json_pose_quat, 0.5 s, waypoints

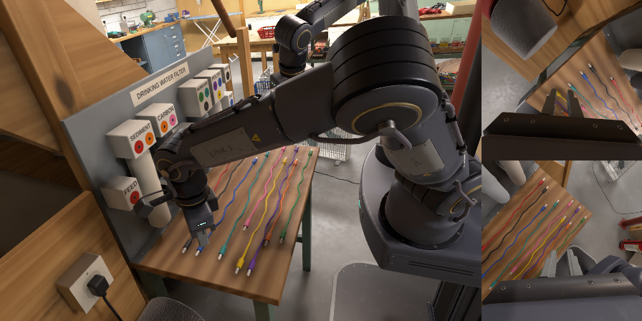R 385 -83 285, 12 -32 -94, -72 -68 14, 20. L 498 339 162, 11 -13 -99, 67 -73 17, 20. Base. Camera 214 716 613, 35 -78 -52, -93 -33 -12
{"right": {"position": [0.385, -0.083, 0.285], "rotation": [0.126, 0.908, -0.381, 0.118], "gripper": 0.020}, "left": {"position": [0.498, 0.339, 0.162], "rotation": [0.079, 0.929, 0.361, 0.029], "gripper": 0.020}, "base": [0.000, 0.000, 0.000]}

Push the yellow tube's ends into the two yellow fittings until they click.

{"right": {"position": [0.423, -0.153, 0.152], "rotation": [0.177, 0.786, -0.564, 0.180]}, "left": {"position": [0.495, 0.284, 0.079], "rotation": [-0.067, 0.812, 0.570, 0.106]}, "base": [0.000, 0.000, 0.001]}
